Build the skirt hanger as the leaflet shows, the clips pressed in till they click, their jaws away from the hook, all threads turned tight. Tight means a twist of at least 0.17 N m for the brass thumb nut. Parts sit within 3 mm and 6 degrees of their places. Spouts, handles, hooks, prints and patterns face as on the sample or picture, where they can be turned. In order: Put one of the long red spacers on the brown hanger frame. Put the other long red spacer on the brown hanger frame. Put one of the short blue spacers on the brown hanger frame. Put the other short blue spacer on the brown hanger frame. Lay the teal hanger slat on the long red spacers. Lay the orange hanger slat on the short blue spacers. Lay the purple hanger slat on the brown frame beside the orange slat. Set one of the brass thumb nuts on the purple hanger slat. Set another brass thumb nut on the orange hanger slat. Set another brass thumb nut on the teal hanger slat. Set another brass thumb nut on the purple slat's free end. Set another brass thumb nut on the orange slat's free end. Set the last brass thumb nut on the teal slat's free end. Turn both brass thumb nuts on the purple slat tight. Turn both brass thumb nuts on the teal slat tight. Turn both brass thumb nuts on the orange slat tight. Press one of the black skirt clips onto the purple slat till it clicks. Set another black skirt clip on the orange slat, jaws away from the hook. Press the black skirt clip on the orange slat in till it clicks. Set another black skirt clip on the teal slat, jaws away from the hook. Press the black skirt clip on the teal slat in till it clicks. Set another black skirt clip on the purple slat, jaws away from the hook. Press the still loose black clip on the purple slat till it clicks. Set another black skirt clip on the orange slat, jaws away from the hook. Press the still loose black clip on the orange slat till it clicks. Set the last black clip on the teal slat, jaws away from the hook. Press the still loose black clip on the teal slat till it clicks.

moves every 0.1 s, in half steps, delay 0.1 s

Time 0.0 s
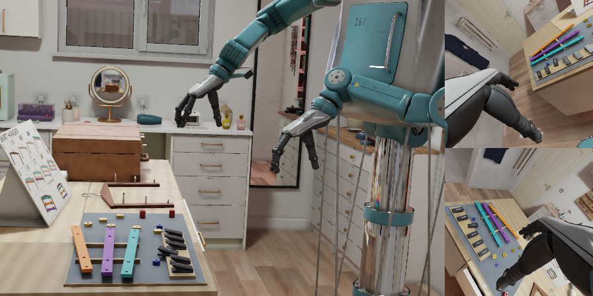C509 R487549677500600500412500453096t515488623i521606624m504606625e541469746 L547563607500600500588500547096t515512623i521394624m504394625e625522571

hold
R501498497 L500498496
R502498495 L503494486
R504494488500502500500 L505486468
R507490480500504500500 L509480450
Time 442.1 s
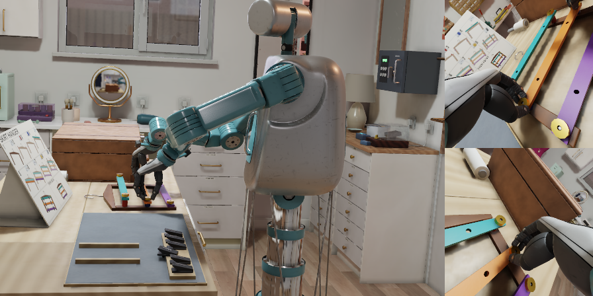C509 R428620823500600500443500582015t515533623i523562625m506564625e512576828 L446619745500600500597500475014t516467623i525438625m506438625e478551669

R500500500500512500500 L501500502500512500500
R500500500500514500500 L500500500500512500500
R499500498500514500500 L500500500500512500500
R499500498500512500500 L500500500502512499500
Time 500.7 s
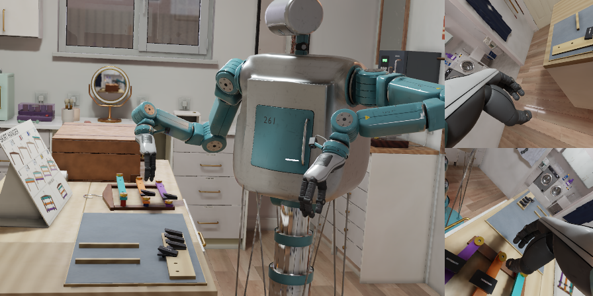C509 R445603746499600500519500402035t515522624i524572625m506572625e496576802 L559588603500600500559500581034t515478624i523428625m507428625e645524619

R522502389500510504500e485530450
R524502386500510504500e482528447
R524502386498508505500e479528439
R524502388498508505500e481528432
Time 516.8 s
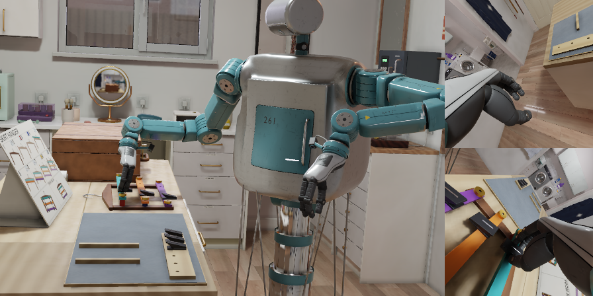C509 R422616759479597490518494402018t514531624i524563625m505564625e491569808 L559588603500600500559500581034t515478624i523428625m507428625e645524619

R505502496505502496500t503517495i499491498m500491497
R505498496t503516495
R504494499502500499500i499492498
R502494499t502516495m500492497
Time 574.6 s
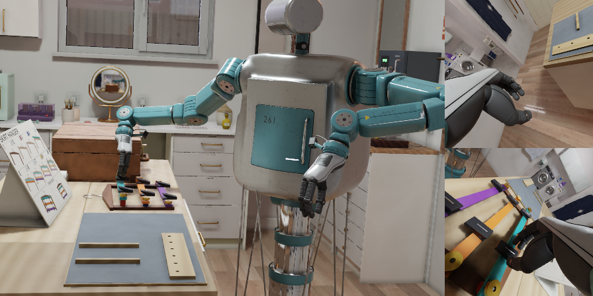C509 R413612804483598493519496402030t516524624i524569625m507569625e479553814 L559588603500600500559500581034t515478624i523428625m507428625e645524619

R500494483507498485500i500502500
R502500478507500480500
R504500475506500481500
R504500482505500485500m500501500
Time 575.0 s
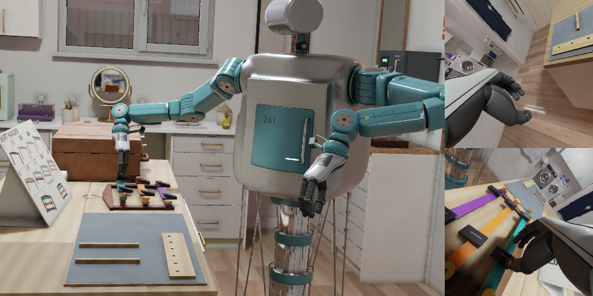C509 R414611801494600498520499402034t515522624i524572625m507571625e476550814 L559588603500600500559500581034t515478624i523428625m507428625e645524619

R502502489503500490500
hold
R499500498499500498500
hold
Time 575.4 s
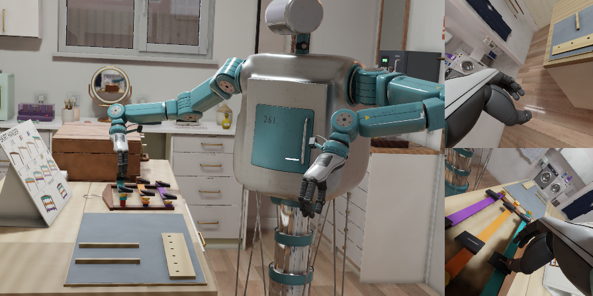C509 R414611799500600499520499402034t515522624i524572625m507572625e473549813 L559588603500600500559500581034t515478624i523428625m507428625e645524619

hold
R499506498
R499512498
R500514500
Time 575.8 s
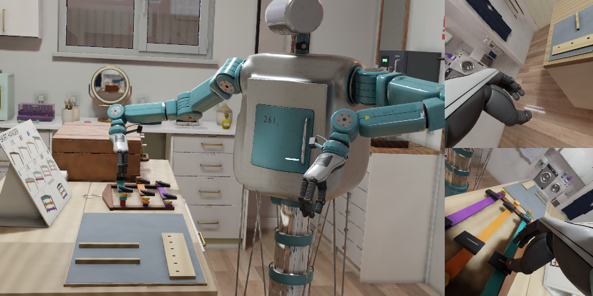C509 R414611798500600499520499402034t515522624i524572625m507572625e473550812 L559588603500600500559500581034t515478624i523428625m507428625e645524619

R501512502
R501516502
R499522503t500499501
R500528504
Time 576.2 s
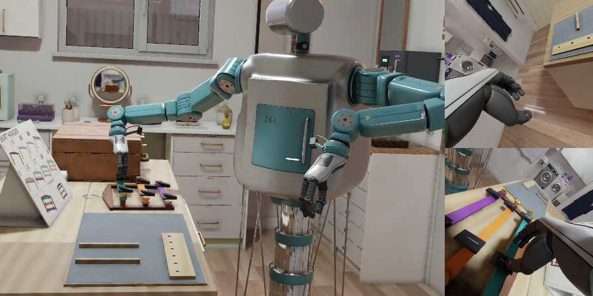C509 R414612798500600499520499402034t515523624i524572625m507572625e473550812 L559588603500600500559500581034t515478624i523428625m507428625e645524619

R500534506
R500540506t499498501
R500546506499500496500t498497501
hold
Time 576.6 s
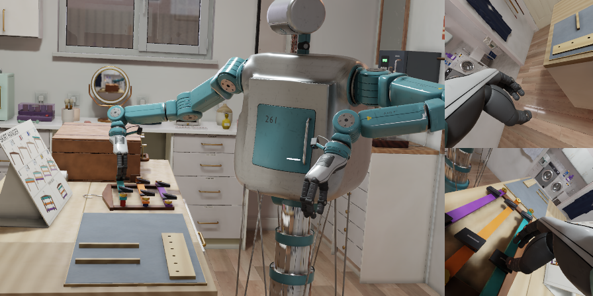C509 R414613799499600501520501402033t517524623i524572625m507572625e472550811 L560588603499600500559500581034t515478624i523428625m507428625e645524619

R493506503499500498500t496494502i500501500m500501500
R494506502497500499500t496493502
Rt495491502
Rt494492501
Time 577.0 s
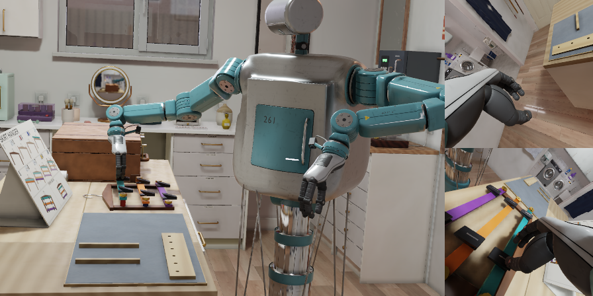C509 R413613799499600503520503402033t518524624i524573625m507573625e472550812 L559588603500600500559500581034t515478624i523428625m507428625e645524619

R498510501t494492501
R496508501t494492501
R499506503
R501504502t494492501
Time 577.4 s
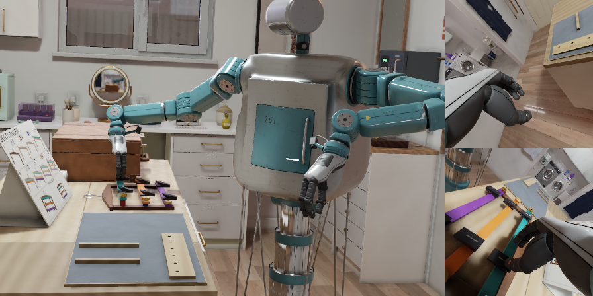C509 R413612799499600502520502402037t515521625i524573625m507573625e472550811 L559588603500600500559500581034t515478624i523428625m507428625e645524619

hold
hold
R504516500497500499500
R507524502495500498500t500497499
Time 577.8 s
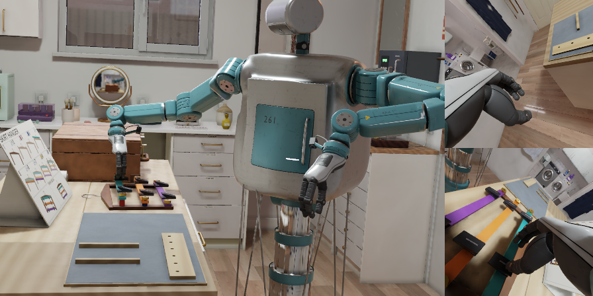C509 R413612799499600501520501402040t512518625i524573625m507573625e472550812 L559588603500600500559500581034t515478624i523428625m507428625e645524619

R507518502t501499499
R505508502t503501499
R503498503t505502500
R503488501t506503500
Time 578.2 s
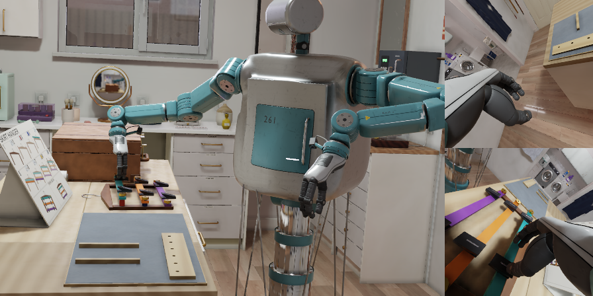C509 R414613798499600500520501402042t510516624i524573625m507573625e473550812 L559588603500600500559500581034t515478624i523428625m507428625e645524619

Rt504503500
Rt502503500
R500500500t500502500
Rt500502500
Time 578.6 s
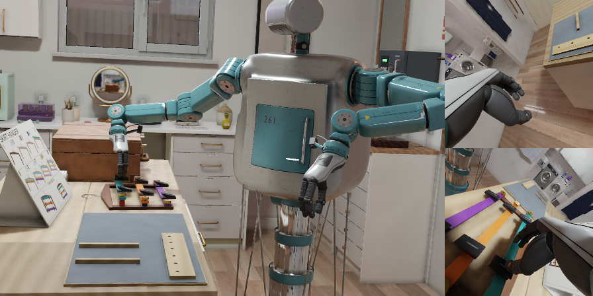C509 R414611798500600499520499402039t516519624i524573625m507573625e473550812 L559588603500600500559500581034t515478624i523428625m507428625e645524619

hold
Rt500502500i500499500
Rt500509498i499495499m499496499
Rt500502500i500499500m499499500
Rt500509498i500495499m500495499
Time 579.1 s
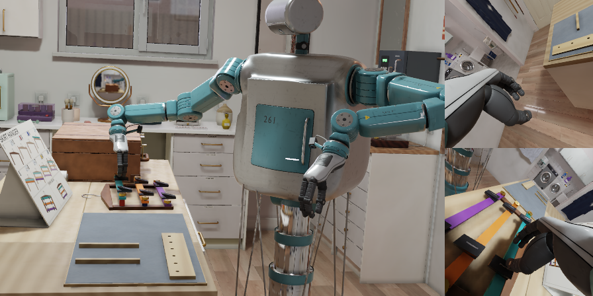C509 R414611798500600499520499402034t515523624i524571625m507572625e473550812 L559588603500600500559500581034t515478624i523428625m507428625e645524619

R500494500t500496501i500502501m500501501
R500486500
R505474502
R516458503
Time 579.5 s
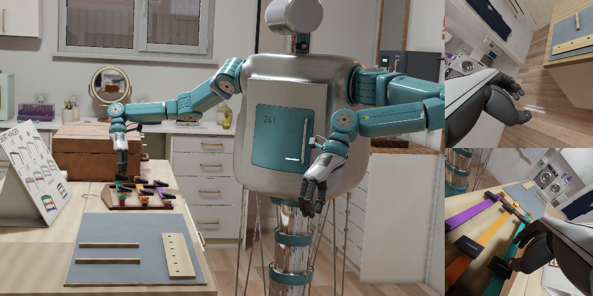C509 R414609798500600499520499402033t515523624i523571626m506571625e473550813 L559588603500600500559500581034t515478624i523428625m507428625e645524619

R532444505
R548434508
R553436510e555484533
R550442509
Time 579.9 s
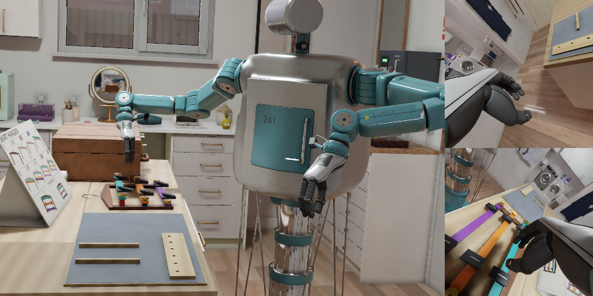C509 R422597800499600499520500402035t515522624i523572626m506571625e481548818 L559588603500600500559500581034t515478624i523428625m507428625e645524619

R539456507
R525472504499500498500
R511486502
hold
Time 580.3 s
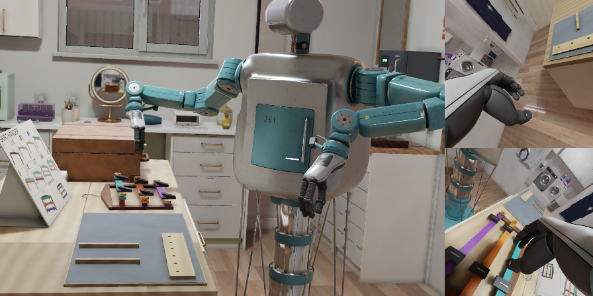C509 R429589801500600499520500402035t515522624i523572626m506571625e489545822 L559588603500600500559500581034t515478624i523428625m507428625e645524619

R500500500
hold
hold
hold
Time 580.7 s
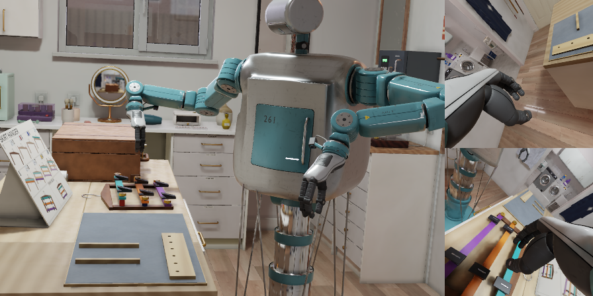C509 R429589801500600499520499402035t515522624i523572626m506571625e490545822 L559588603500600500559500581034t515478624i523428625m507428625e645524619

hold
hold
hold
hold
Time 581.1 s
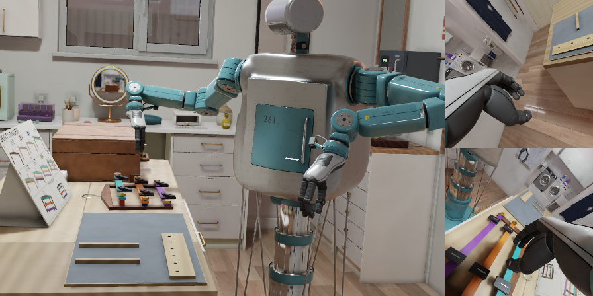C509 R429589801500600499520499402035t515522624i523572626m506571625e490545822 L559588603500600500559500581034t515478624i523428625m507428625e645524619

done
